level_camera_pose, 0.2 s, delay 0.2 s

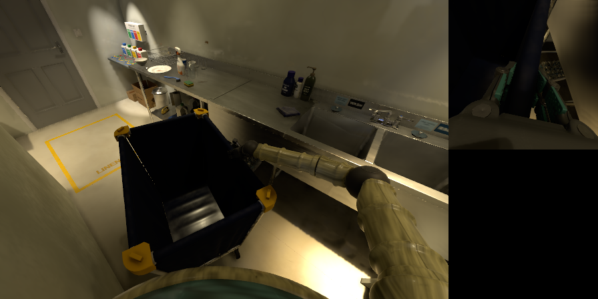R 57 776 819, -35 71 61, 88 2 48, 38. Base. Head 5 42. Camera 767, 0 67 74, 100 0 0
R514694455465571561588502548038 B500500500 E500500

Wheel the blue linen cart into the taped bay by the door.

R513694453463572558585501553028 B594504557
